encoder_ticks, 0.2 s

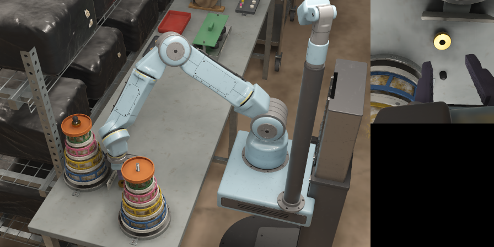R joints -4 47 36 103 -52 51 33, 512 249 76, 0 0 -100, 25 -97 0, 43. Torso joints 515. Base. Camera -85 1289 1382, 24 -70 -68, -95 -30 -3
1999,2578,2461,3220,1457,2628,2422,43,515,0,0,2048

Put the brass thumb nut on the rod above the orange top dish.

1989,2601,2445,3215,1449,2605,2437,43,515,0,0,2048
